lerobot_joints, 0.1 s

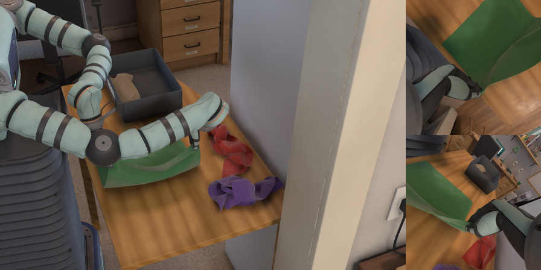R joints 64 39 -32 56 125 -114 -35, 575 -219 922, -4 -9 -100, -9 99 -8, 0, tips 13 34 104, 17 45 104, 4 42 105. L joints 83 -5 -72 86 89 -96 -121, 330 -253 923, 25 -78 -58, 14 -56 82, 0, tips 12 -34 105, 18 -39 105, 6 -39 105. Torso joints 255. Base. Camera 367 -1332 1877, 16 76 -63, 98 -20 0
{"right_j1.pos": 64.1, "right_j2.pos": 38.6, "right_j3.pos": -31.8, "right_j4.pos": 56.2, "right_j5.pos": 125.4, "right_j6.pos": -114.2, "right_j7.pos": -35.4, "right_grip.pos": 0, "right_thumb_x.pos": 13.0, "right_thumb_y.pos": 33.9, "right_thumb_z.pos": 103.8, "right_index_x.pos": 16.6, "right_index_y.pos": 44.8, "right_index_z.pos": 104.3, "right_middle_x.pos": 4.4, "right_middle_y.pos": 42.0, "right_middle_z.pos": 105.0, "left_j1.pos": 82.6, "left_j2.pos": -4.6, "left_j3.pos": -71.8, "left_j4.pos": 85.8, "left_j5.pos": 89.1, "left_j6.pos": -96.5, "left_j7.pos": -120.8, "left_grip.pos": 0, "left_thumb_x.pos": 11.6, "left_thumb_y.pos": -33.9, "left_thumb_z.pos": 104.9, "left_index_x.pos": 18.5, "left_index_y.pos": -39.4, "left_index_z.pos": 104.6, "left_middle_x.pos": 5.7, "left_middle_y.pos": -39.1, "left_middle_z.pos": 105.5, "t1.pos": 254.6, "forward.pos": 0.0, "left.pos": 0.0, "turn_left.pos": 0.0}

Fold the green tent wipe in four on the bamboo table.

{"right_j1.pos": 64.3, "right_j2.pos": 38.5, "right_j3.pos": -32.3, "right_j4.pos": 57.0, "right_j5.pos": 124.9, "right_j6.pos": -114.1, "right_j7.pos": -34.5, "right_grip.pos": 0, "right_thumb_x.pos": 14.9, "right_thumb_y.pos": 52.3, "right_thumb_z.pos": 95.4, "right_index_x.pos": 16.5, "right_index_y.pos": 34.8, "right_index_z.pos": 100.0, "right_middle_x.pos": 4.3, "right_middle_y.pos": 35.5, "right_middle_z.pos": 101.2, "left_j1.pos": 83.0, "left_j2.pos": -4.0, "left_j3.pos": -72.4, "left_j4.pos": 86.8, "left_j5.pos": 89.4, "left_j6.pos": -96.1, "left_j7.pos": -120.1, "left_grip.pos": 0, "left_thumb_x.pos": 14.8, "left_thumb_y.pos": -56.9, "left_thumb_z.pos": 94.6, "left_index_x.pos": 15.4, "left_index_y.pos": -25.2, "left_index_z.pos": 97.5, "left_middle_x.pos": 3.9, "left_middle_y.pos": -31.9, "left_middle_z.pos": 101.7, "t1.pos": 254.7, "forward.pos": 0.0, "left.pos": 0.0, "turn_left.pos": 0.0}
